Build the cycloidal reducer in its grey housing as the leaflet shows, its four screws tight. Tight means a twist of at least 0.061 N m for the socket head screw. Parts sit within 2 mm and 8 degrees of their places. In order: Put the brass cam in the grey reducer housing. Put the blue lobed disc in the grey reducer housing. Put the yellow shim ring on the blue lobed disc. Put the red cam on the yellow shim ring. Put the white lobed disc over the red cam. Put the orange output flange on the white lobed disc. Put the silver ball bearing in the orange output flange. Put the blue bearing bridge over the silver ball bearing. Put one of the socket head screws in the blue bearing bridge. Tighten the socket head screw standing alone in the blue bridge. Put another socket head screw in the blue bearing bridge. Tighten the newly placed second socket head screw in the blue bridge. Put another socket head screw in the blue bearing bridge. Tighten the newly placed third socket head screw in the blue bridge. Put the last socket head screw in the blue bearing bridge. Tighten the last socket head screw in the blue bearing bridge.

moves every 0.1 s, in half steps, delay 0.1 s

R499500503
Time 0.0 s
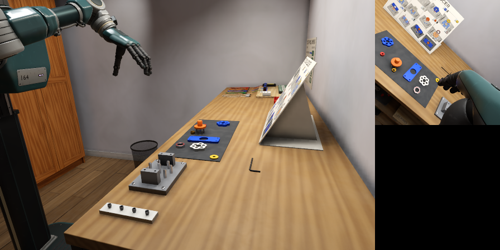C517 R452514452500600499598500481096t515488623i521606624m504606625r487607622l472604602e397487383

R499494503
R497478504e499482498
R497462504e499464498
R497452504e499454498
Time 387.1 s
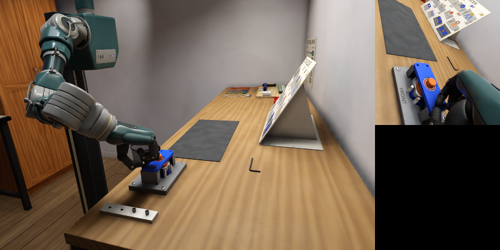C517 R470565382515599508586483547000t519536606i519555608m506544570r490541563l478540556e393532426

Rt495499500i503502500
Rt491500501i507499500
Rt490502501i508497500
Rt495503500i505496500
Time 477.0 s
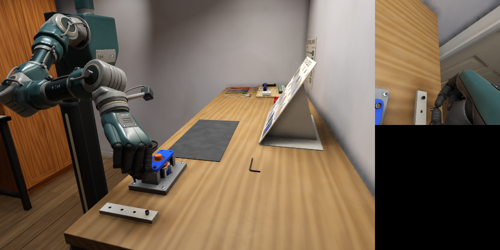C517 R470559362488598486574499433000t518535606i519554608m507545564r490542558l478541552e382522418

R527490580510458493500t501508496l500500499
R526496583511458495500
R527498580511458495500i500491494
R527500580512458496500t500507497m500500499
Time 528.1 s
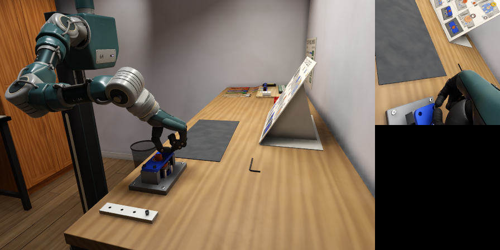C517 R485566403500600500590500543000t517537606i519554609m507544569r490541562l479540556e389523419

Rt502498500i499503500
Rt502497499i499505499
Rt500498499i500503499
Rt496499500i504501500
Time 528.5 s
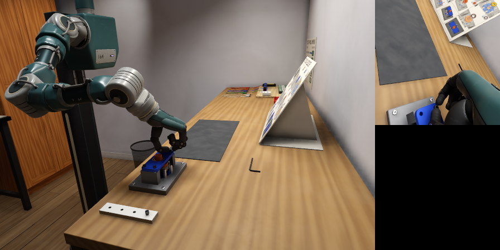C517 R485566403500600500590500543002t519534606i518558608m507544569r490541563l479540556e388523419

Rt492500500i507499500
Rt491501500i508497500
Rt494502500i504496500
Rt500505500i500494499
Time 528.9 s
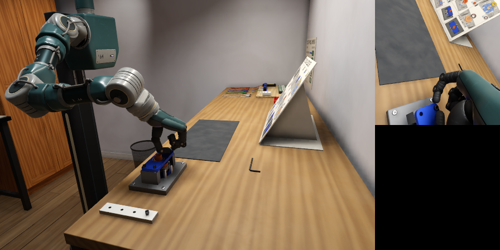C517 R485566403500600500590500543001t510535605i526556608m507544569r490541563l479540556e389523419

Rt504507499i496493498
Rt505507498i495493497
Rt505504499
Ri497495497
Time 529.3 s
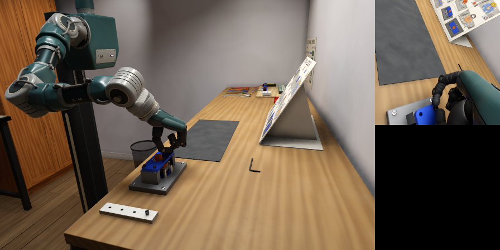C517 R485566403500600500590500543000t511538606i524553608m507544569r490541563l479540556e389523419

Rt506504498i498495497
Ri498495497
Rt506504497
Rt506505497i497495497
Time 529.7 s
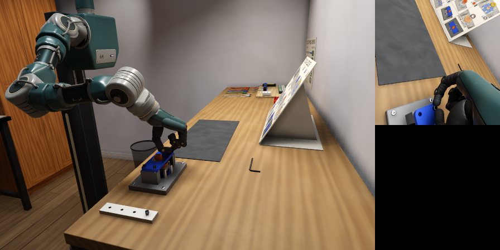C517 R485566403500600500590500543000t513537607i522553609m507544569r490541563l479540556e389523419

Rt506506497
Rm500500501
Rt504506496
Rt503498499i500502500
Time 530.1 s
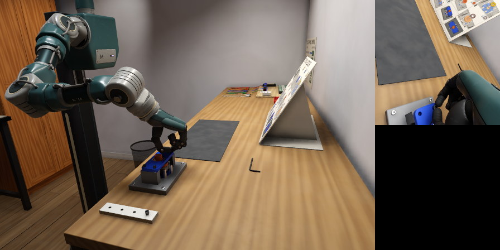C517 R485566403500600500590500543000t517537607i519554609m507544570r490541563l479540556e389523419

Rt503497499i500505500
hold
Rt497498500i502503500
Rt493500500i506500500
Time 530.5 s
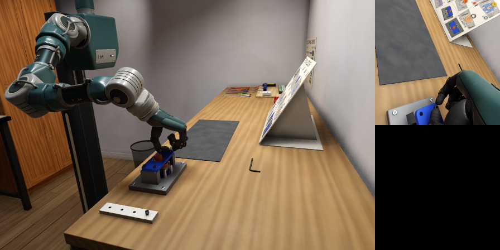C517 R485566403500600500590500543002t520534606i519558609m507544570r490541563l479540556e388523419

Rt490501500i507497499
Rt492502500i505496499
Rt497504500i501495499
Rt503506499i498494499
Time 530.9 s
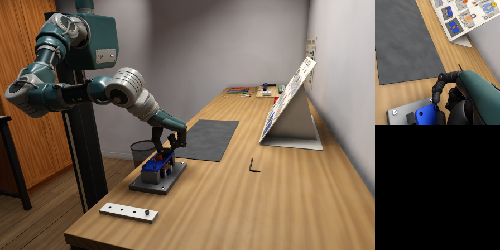C517 R485566403500600500590500543000t509535606i526555608m507544570r490541563l479540556e389523419

Rt506508498i496493498
Rt506505499
hold
Ri497495497
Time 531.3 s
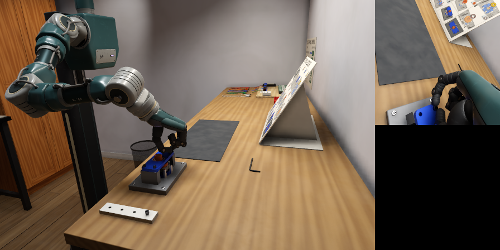C517 R485566403500600500590500543000t511539606i525552609m507544570r490541563l479540556e389523419

Rt506504498
Rt506504497i496495496
Rt507504497
Rt507505497i498495497
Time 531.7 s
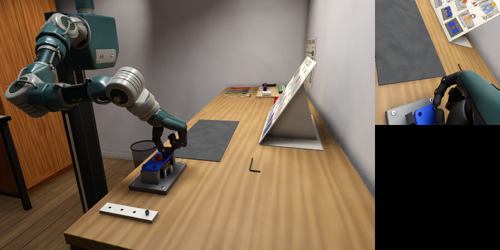C517 R485566403500600500590500543000t513537606i521554609m507544570r490541563l479540556e389523419

Rt506506497
Ri500495497
Rt503499499i499501499
Rt503498499i499504499
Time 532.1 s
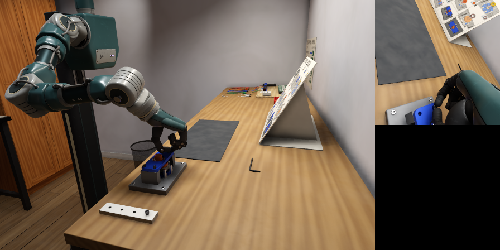C517 R485566403500600500590500543000t517537606i519554609m507544570r490541563l479540556e389523419

Rt502497500i499505500
Rt499498500i500503500
Rt494499500i504501500
Rt491501500i507498500
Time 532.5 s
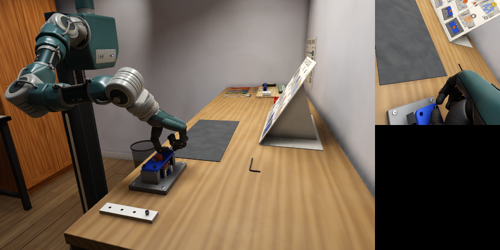C517 R485566403500600500590500543003t518534606i519559608m507544570r490541563l479540556e388523419

Rt491502500i507497500
Rt496503500i504496500
Rt501505499i499494499
Rt505507499i496493498
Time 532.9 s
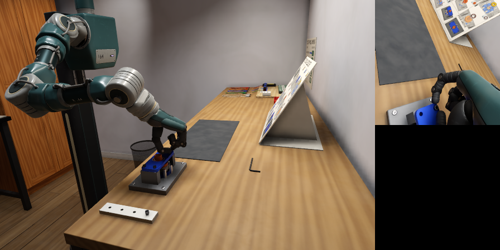C517 R485566403500600500590500543000t509536606i527555608m507544570r490541563l479540556e389523419

Rt505507498i496493497
Rt505504499i497495498
Ri497495497
Rt506504498
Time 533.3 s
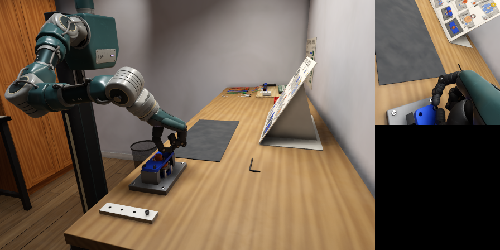C517 R485566403500600500590500543000t511539606i524553609m507544570r490541563l479540556e389523419

Ri497495496
Rt506504497
Rt507505497i498495496
hold
